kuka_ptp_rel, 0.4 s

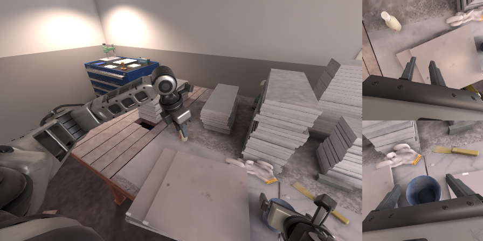R joints 39 42 -77 125 -2 -82 81, 435 -128 879, 77 0 -64, 0 -100 0, 108. L joints 56 54 -45 114 71 -97 23, 456 240 1011, 27 -12 -96, -42 -91 -1, 33. Torso joints 444. Base. Head 30 35. Camera 115 45 1334, 70 41 -58, 51 -86 0

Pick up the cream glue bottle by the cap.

R: PTP_REL {A1 6.17, A2 10.81, A3 20.29, A4 5.84, A5 39.96, A6 -3.90, A7 -22.73}
L: PTP_REL {A1 10.95, A2 -9.15, A3 -5.53, A4 -28.21, A5 1.54, A6 -4.84, A7 -38.62}
L: GRIP(49.7)
